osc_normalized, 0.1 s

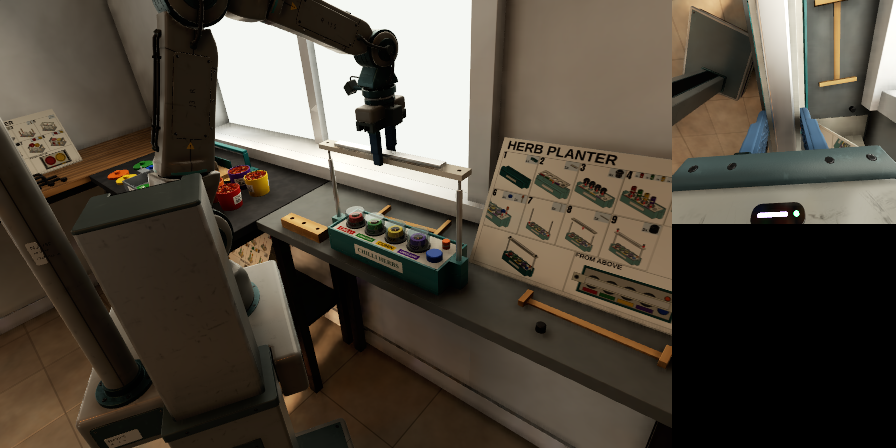R 203 -419 278, 0 0 -100, 49 -87 0, 35. Base. Camera -617 -125 624, 85 -17 -50, -27 -95 -14

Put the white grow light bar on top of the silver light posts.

[0.000, 0.000, -0.025, 0.000, 0.000, 0.000, 0.54, 0.000, 0.000, 0.000]
